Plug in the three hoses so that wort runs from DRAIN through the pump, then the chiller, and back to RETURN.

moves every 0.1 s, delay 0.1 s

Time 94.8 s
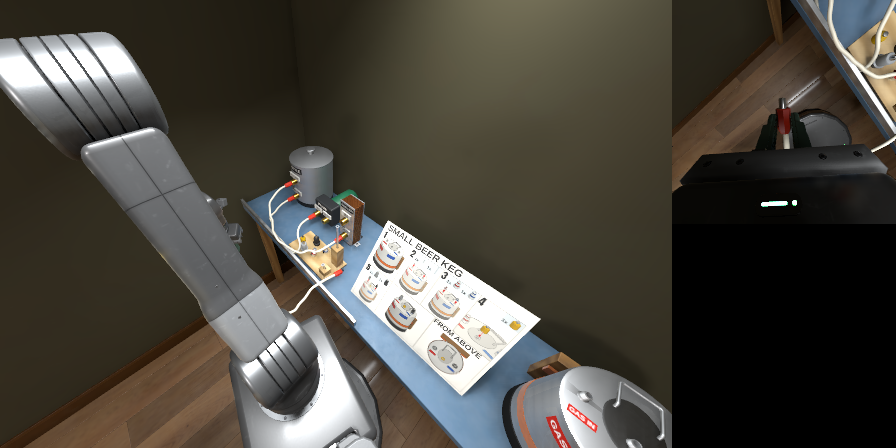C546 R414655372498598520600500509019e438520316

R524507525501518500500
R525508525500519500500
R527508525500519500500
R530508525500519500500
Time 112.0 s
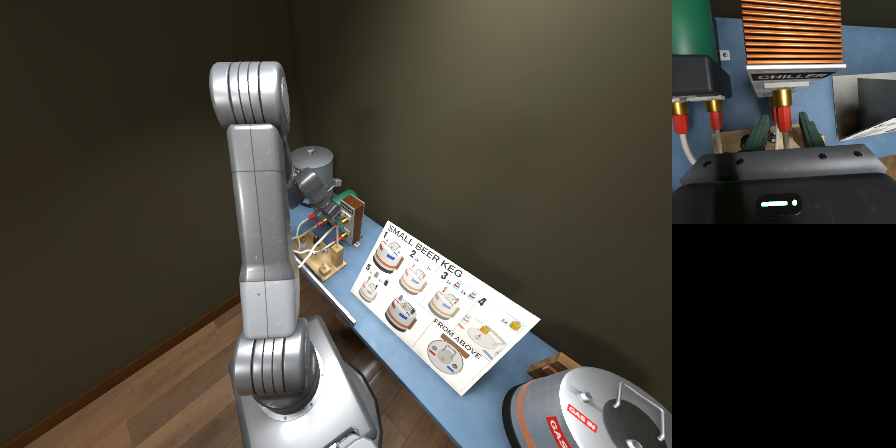C546 R502658403541591508565477427042e469530346

R482477495502500502500
R476472493502500503500
R470471493503500503500
R467471494504501504500
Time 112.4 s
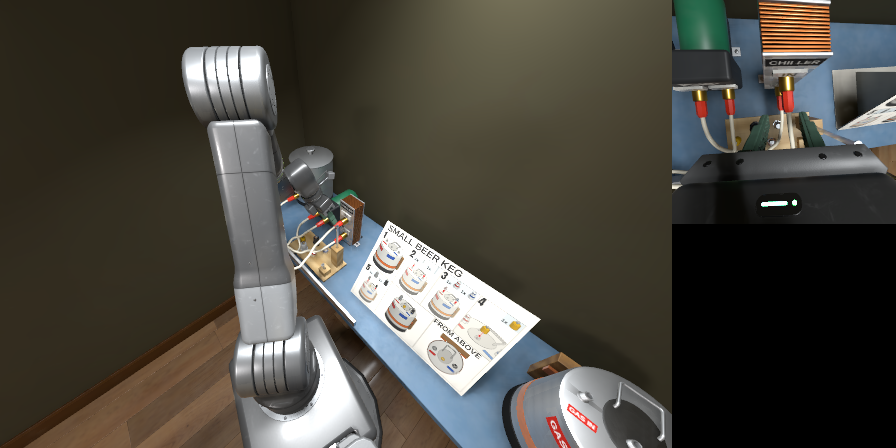C546 R493648401538592510565481427042e466524338

R465473496504501506500
R463475498504500507500
R462478500504500507500
R463480502504500506500
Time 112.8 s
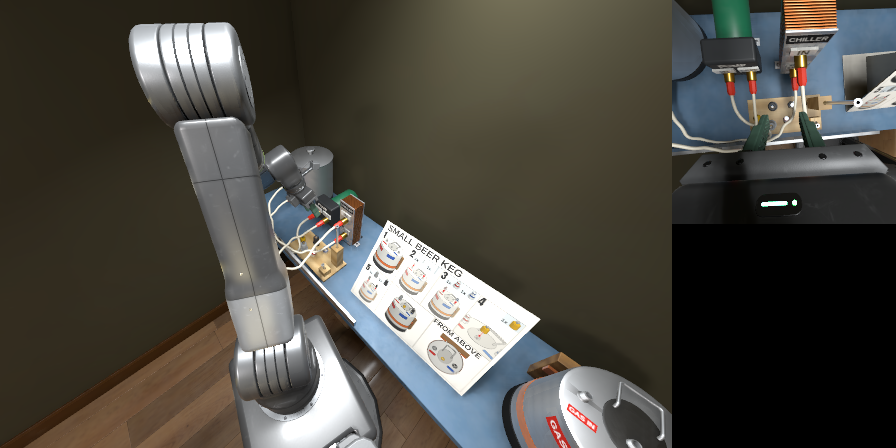C546 R478637400530594516566491426042e462518326

R467482503503500505500
R474485502502500504500
R482489501502500503500
R490493501
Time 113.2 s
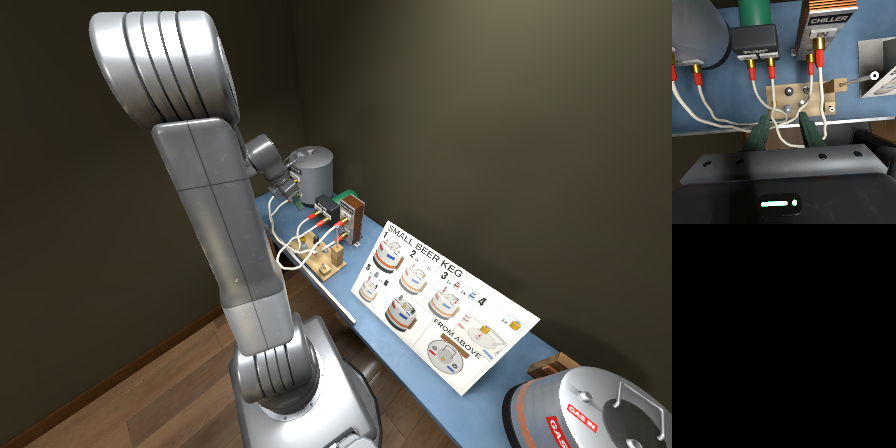C546 R465630401524595520566499425042e460516320

R496496500
R499499500
hold
hold
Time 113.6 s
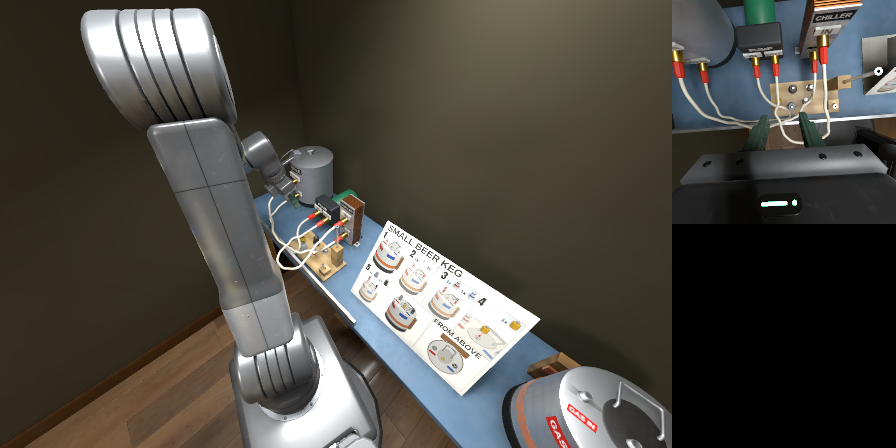C546 R463629402523595521566500425042e459515318

R500499499
hold
hold
hold
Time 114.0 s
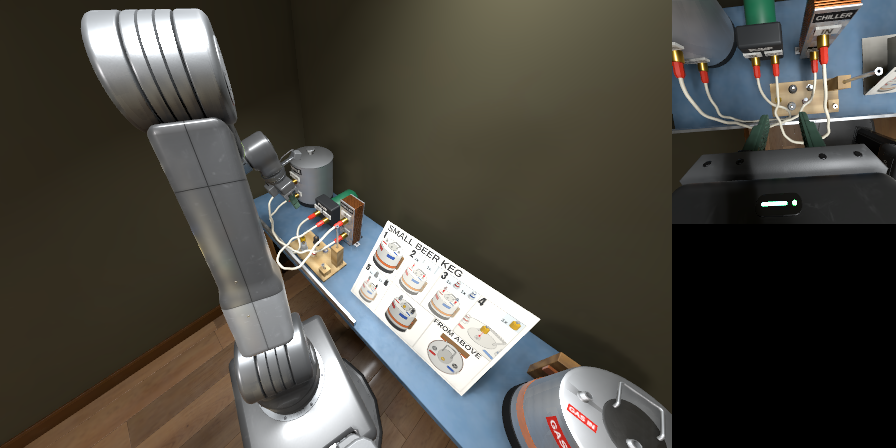C546 R463629402523595521566500425042e459515318

hold
hold
hold
hold
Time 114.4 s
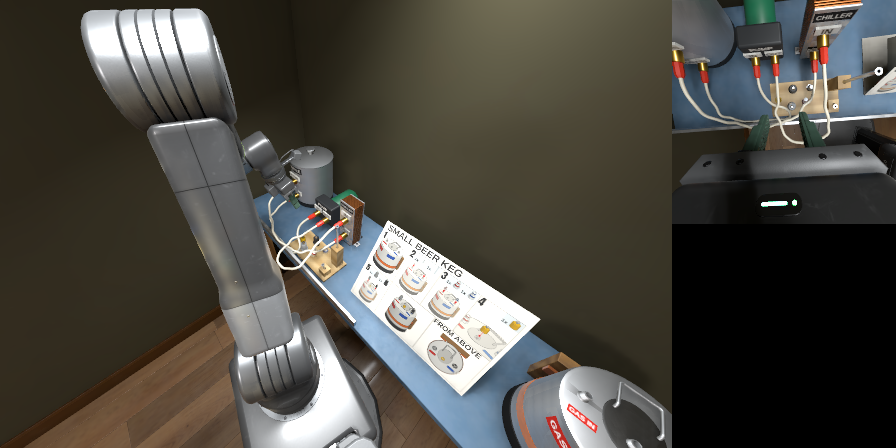C546 R463629402523595521566500425042e459515318

done
